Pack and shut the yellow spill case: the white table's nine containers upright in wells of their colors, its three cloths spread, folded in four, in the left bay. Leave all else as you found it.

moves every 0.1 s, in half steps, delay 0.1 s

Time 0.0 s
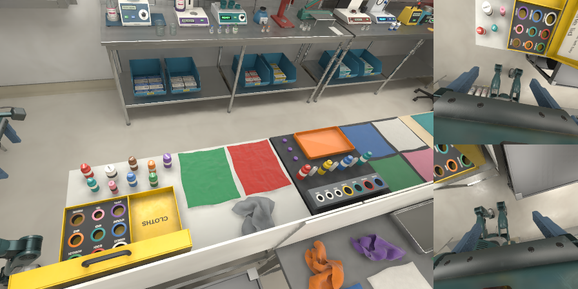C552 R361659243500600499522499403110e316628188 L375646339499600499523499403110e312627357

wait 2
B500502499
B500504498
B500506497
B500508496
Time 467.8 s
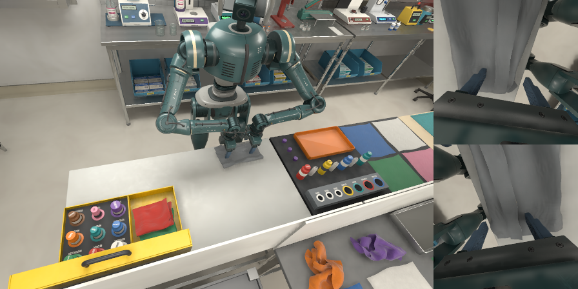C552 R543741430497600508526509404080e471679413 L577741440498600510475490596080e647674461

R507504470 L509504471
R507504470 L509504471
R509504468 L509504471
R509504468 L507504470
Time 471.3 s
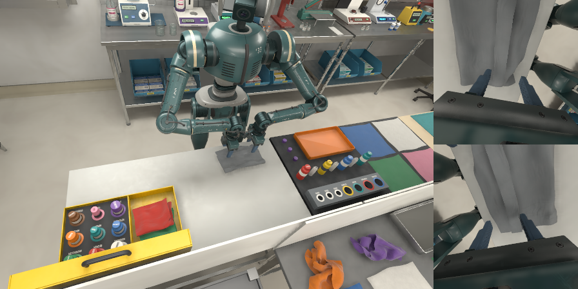C552 R545735424498600506526506404060e472676411 L578735434499600506474494596061e648671459

R510500469500500500492 L509500468500500500492
R510500469500500500492 L509500468500500500492
R510502469500500500492 L507504470500500500492
R509506471500500500492 L505508473500500500492
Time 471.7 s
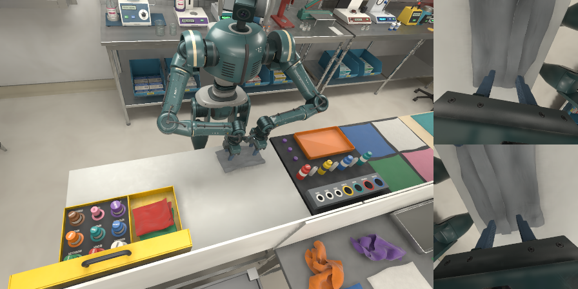C552 R547735417498600506526506404044e473674410 L580735427498600506474494596045e647670457

R507516477500500500492 L504516480500500500492
R503526487500500500492 L502526488500500500492
R501526496500500500492 L501526496500500500492
R501518498498500499492 L501518498498500499492
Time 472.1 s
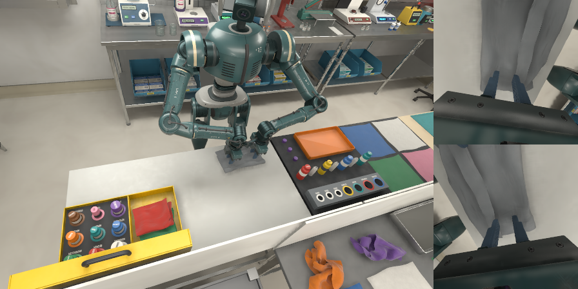C552 R548738412498600506526507404028e475675409 L581738423498600506474494596029e646671456

R500510500498500499492 L500508500498500499492
R499504502500500500493 L500504500500500500492
hold
L500500500
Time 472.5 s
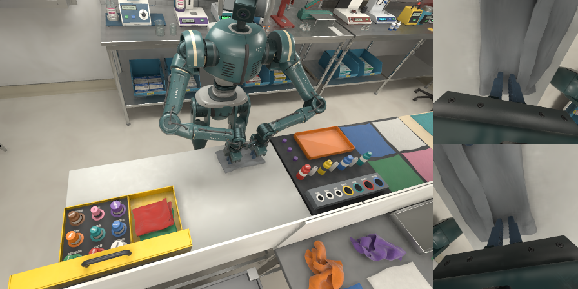C552 R548741412498600506526506404013e475676410 L581741422499600506474494596013e645672456

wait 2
R500502500
L500502500
R500504500
L500504500
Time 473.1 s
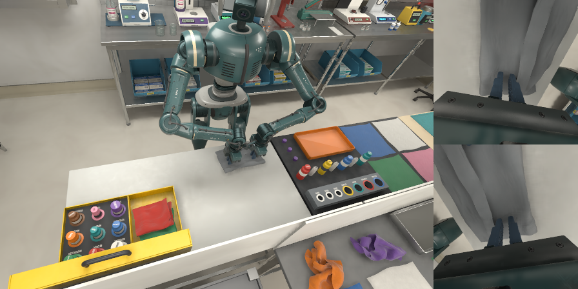C552 R548741412498600506526506404013e475676410 L581741422499600506474494596013e645672457

R500502500
R502502494 L500502494
R505504488 L502502486
R504502483 L506502481
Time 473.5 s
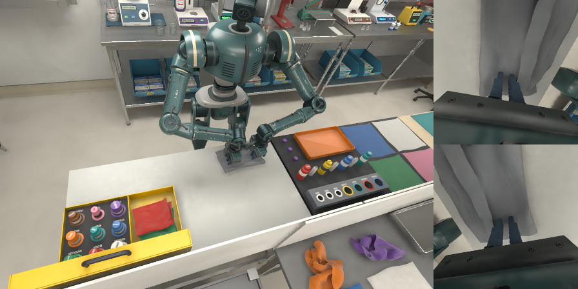C552 R548742412498600506526506404013e475676410 L581741422499600506474494596013e645672456

R506502481 L506502481
R506502481 L504502483
R506502481 L504502483
R503502487 L503502487
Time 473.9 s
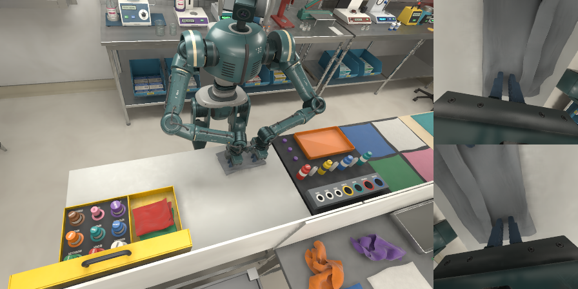C552 R550742408498600506526506404013e477675410 L582742418499600506474494596013e644672455

L502502494
hold
hold
R497502503500500500510 L499502504500500500510
R496502507500500500519 L498500509500500500519
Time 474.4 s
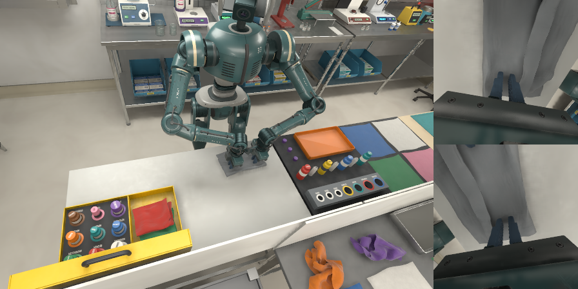C552 R550742406498600506526506404013e477675409 L583742416499600506474494596013e644672455

R497502510 L498500512
R497502510500500500518 L498502512500500500518
R495502512 L498500512
R495502512502500501510 L498500512500500500510
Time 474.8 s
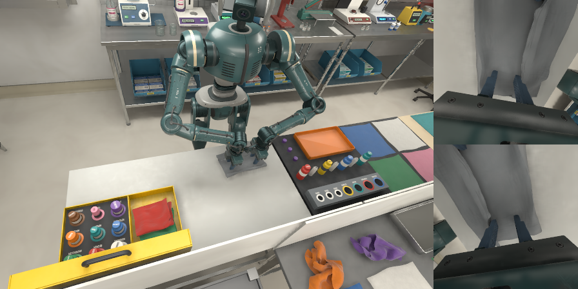C552 R550742408499600506526506404040e476675410 L582742419499600505474495596040e644672456

R495502512 L497502510
R497502510500500500510 L497502510500500500510
R497502513 L497500510
R498502512500500500510 L498500509502500501510
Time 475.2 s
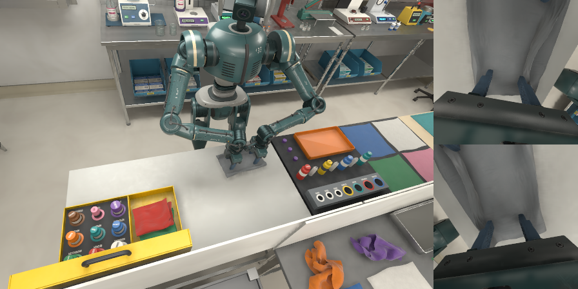C552 R549742410498600506526506404055e476676410 L582742421499600505474495596055e645672456

R497502510502500501500 L497500510
R497502510502500501510 L497500510500500500510
R497502513 L498502512
R495502512500500500510 L498502512500500500510
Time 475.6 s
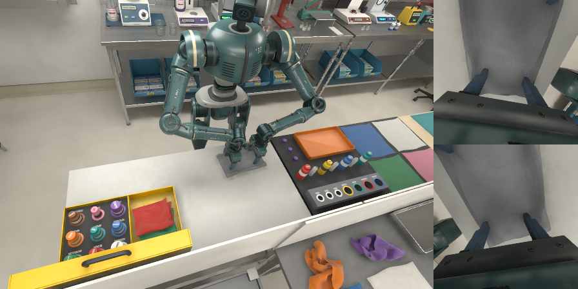C552 R548741413498600506526506404078e475676411 L581742423498600505474495596078e645672457

R495502512 L497500510
R497502510 L498500509
hold
hold
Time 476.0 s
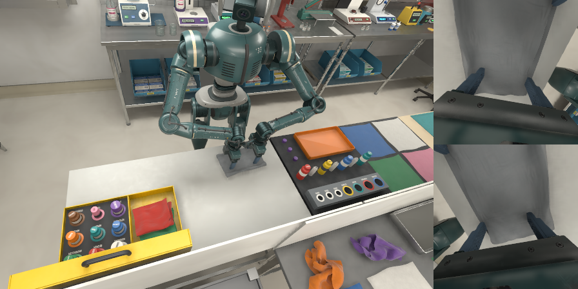C552 R548741415499600505526505404088e474677411 L580742425498600505474495596088e646673458

hold
R499482502502500501492 L500482500503500500492
R499464504502504501500 L501464496503502500500
R500462506501512498500 L503464490500512500492
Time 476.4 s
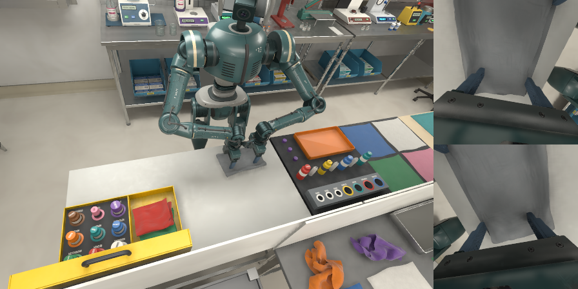C552 R547740415498600505526506404085e474676411 L580740426498600506474494596084e646672458

R498474509498522499492 L504476485499522502492
R497486510498528499500 L506484484499528502500
R498490512498530499500 L504490483497530503500
R499490510496532499500 L504492483497530503500
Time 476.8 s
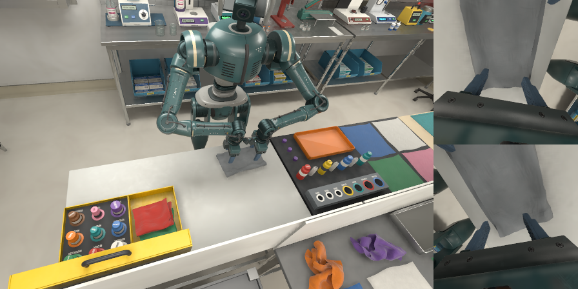C552 R547734417500600505512505401072e472676411 L581734423499600505488495599072e647669456

R500492513496532499500 L506494481499530502500
R498492514497530497500 L505492478499532502500
R498492512497530497500 L504492480497532503500
R501494511496532499500 L503494481497530503500
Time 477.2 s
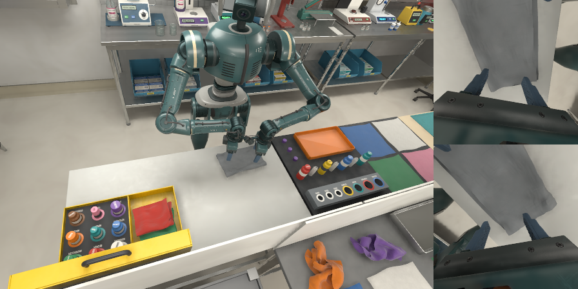C552 R547732420502600503492503400072e471678413 L582733419498600504508496600072e647666454

R502494513497532500500 L503494481497530503500
R502496513498530499500 L500496482497532503500
R507496511498530499500 L499496483499532502500
R509498511498532499500e509510505 L497496482500530503500
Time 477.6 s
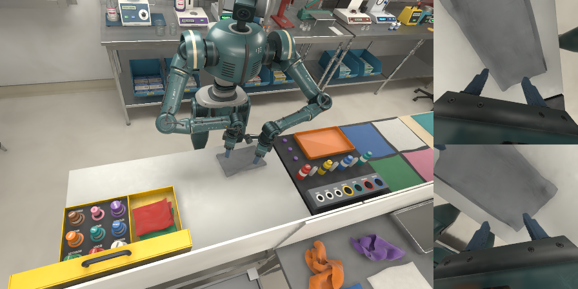C552 R547731423503600500466501406072e471681415 L583731414497600503534499594072e647664452

R511500512498532499500 L496498481500530503500
R509500511497530497500 L491500482502530501500
R511500509497530497500 L490500484502532501500
R514504509498530499500 L489502485502532501500
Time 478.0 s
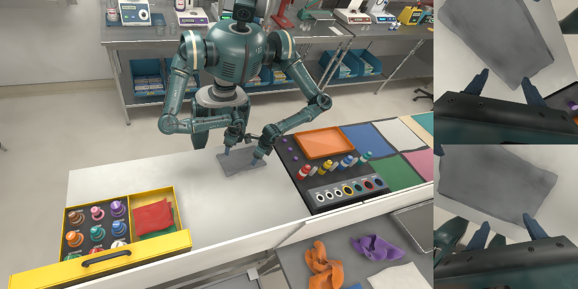C552 R549731425504600497445500417072e473683417 L582731411496600504555499584072e645663450

R516504509498532499500 L488504487503530503500e486490483
R515504507498532499500 L488504487502530504500
R515506507498530499500 L486504488500530503500
R519508506498530499500 L485506490502532501500
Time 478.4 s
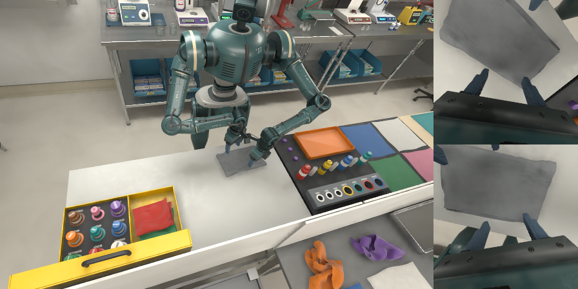C552 R552731427504600495427500432072e476687420 L579731407495600506573499568072e642661446

R525512508500532500500 L481508489502532501500
R526514506500532500500 L475514489502530501500
R527516505500530500500 L470518493500530500500
R521514502500522500500 L471516497500524500500
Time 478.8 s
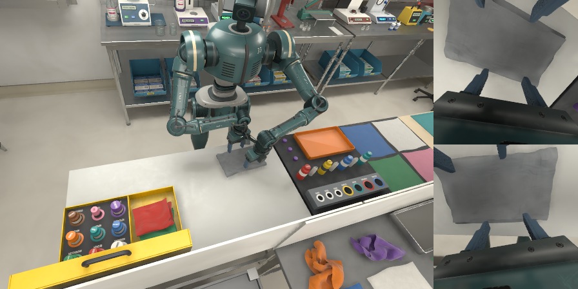C552 R556733428503600494414500449072e482691423 L576733405496600507586500552072e637662443

R514510502500514500500 L480512499500514500500
R507504501500508500500 L492506501500506500500
L497502500
hold
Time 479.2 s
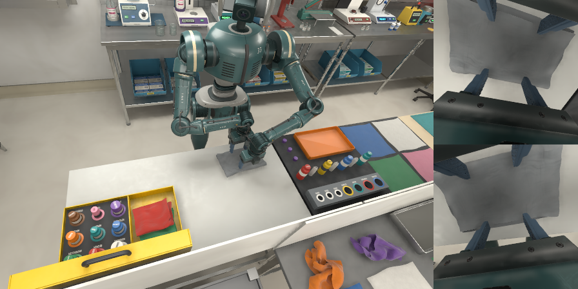C552 R561736429502600494407500463072e486693425 L570736405497600508593499538072e632663441

hold
R500506500 L498504499499500502500
R501512498498498499500 L498510499
R500518497 L498518499
R500522497 L497520497
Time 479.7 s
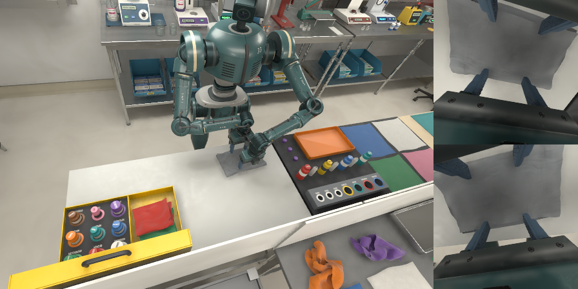C552 R561737428503600493407500462072e485693426 L570737404497600508593500538072e632663441

R500518497498500499500 L497516497
R501512498 L498512499
R501506498
hold
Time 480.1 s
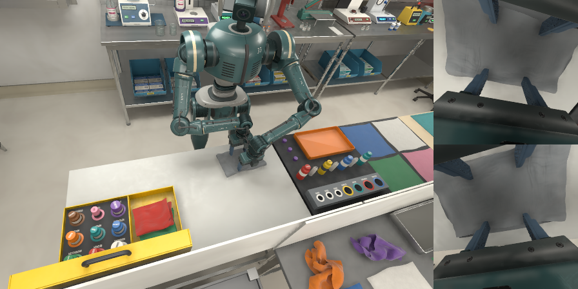C552 R561741428504600492408500462072e484694426 L570740404497600508593500538072e630665441

hold
R500500500 L500500500
R500504500 L500504500
R500506500 L500508500
R500508500 L499510502
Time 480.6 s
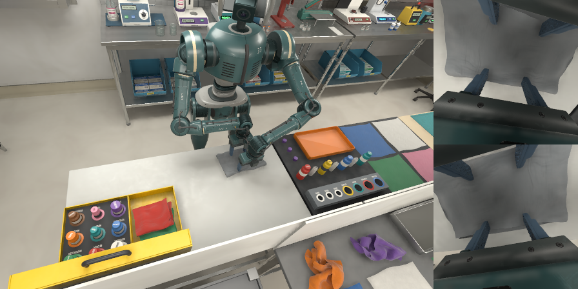C552 R561741428504600492408500462072e485694427 L570741404497600508593500538072e630665441

R500510500 L499510502
R500510500
L502506501500500500500
L502508501
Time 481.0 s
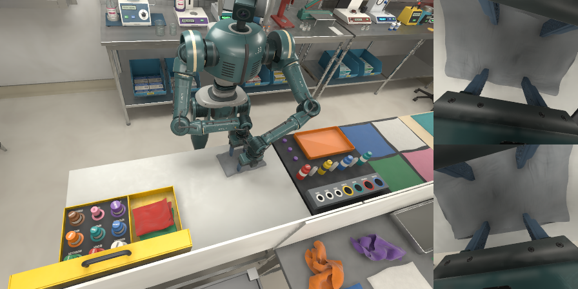C552 R561742428504600492408500462072e485694427 L569742404497600507593500538071e630666441

hold
R500508500 L502510501
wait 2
R500508500500500500492 L502508501501500498493
hold
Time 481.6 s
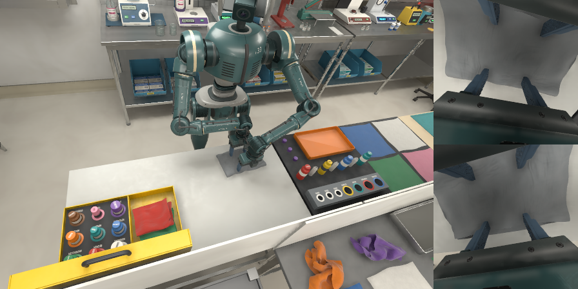C552 R561742428504600492408500462072e485694427 L569742404496600506593501538071e630666441

hold
hold
R498508499502500501495 L503510503501500498494
hold
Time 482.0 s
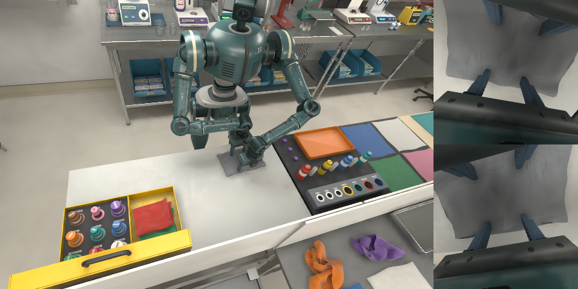C552 R561742428504600492408500462064e485694427 L569742404496600506593501538065e630666441

L503508503
hold
R498508499500500500494 L503510503503500500495
hold
hold
